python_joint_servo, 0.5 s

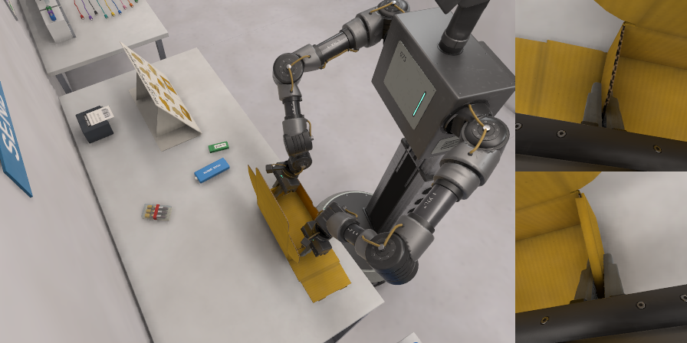R joints 77 -3 -121 84 -52 -34 -14, 524 9 47, 42 7 -91, 18 -98 0, 9. L joints 70 35 -116 104 -47 -48 -20, 489 253 25, 41 6 -91, 16 -99 1, 2. Torso joints 900. Base. Camera 765 678 1289, -14 -53 -84, -97 25 0
right.servo_j([1.349, -0.060, -2.120, 1.460, -0.914, -0.591, -0.252])
right.gripper.move(0.009)
left.servo_j([1.225, 0.609, -2.024, 1.823, -0.822, -0.830, -0.356])
left.gripper.move(0.002)
torso.move(0.900)
base.move(0.000, 0.000, 0.000)

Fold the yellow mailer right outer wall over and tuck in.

right.servo_j([1.324, -0.074, -2.124, 1.409, -0.899, -0.578, -0.265])
right.gripper.move(0.008)
left.servo_j([1.214, 0.601, -2.032, 1.805, -0.806, -0.845, -0.371])
left.gripper.move(0.000)
